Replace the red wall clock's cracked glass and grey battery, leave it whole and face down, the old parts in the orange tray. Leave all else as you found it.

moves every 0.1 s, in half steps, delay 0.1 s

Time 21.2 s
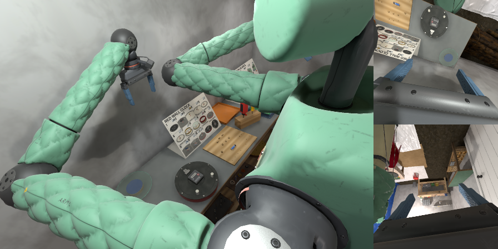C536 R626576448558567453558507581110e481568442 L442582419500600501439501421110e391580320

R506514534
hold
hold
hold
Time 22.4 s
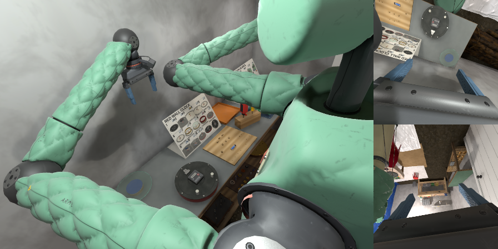C536 R627578452558566452558509581110e482569443 L443583424500600500439500421110e392580322

hold
hold
R503500500
hold
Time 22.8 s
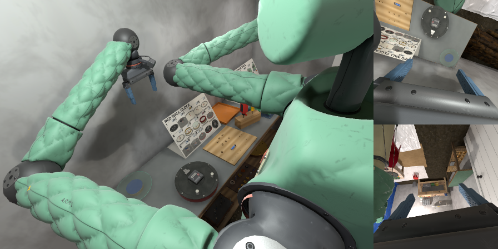C536 R627578452558566452558508581110e482569443 L443583423500600500439500421110e392580322

hold
hold
R504500499 L504498499
hold
hold
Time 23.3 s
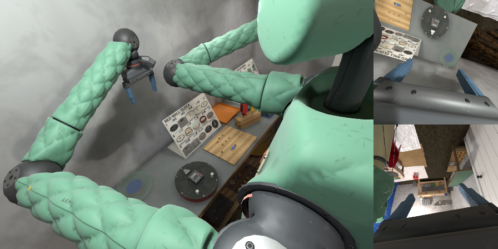C536 R627578452558566452558508581110e482569442 L443583423500600500439500421110e392580322

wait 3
B500500497
B500500493
B500500490
B500500488
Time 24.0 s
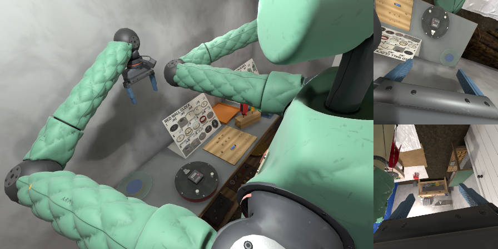C536 R629578451557566451559508580110e484569444 L444583425500600500437500422110e392580325

B500500486
B500500484
B500500485
B499500486
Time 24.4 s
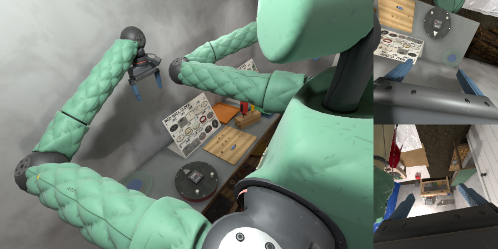C536 R635578448555566449563508578110e491569448 L449583430500600500434500425110e394579333

B499500488
B500500491
B500499495
hold
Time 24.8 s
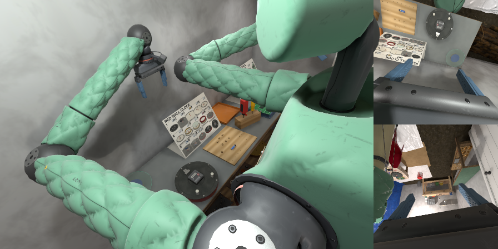C536 R640578445553566447565508575110e496568451 L454583434500600500432500427110e395579338

hold
hold
hold
R504502499 L504500499
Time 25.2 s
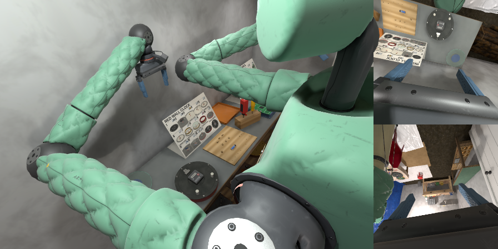C536 R640578445553566447565508575110e496568451 L454583434500600500432500427110e395579338

hold
hold
hold
hold
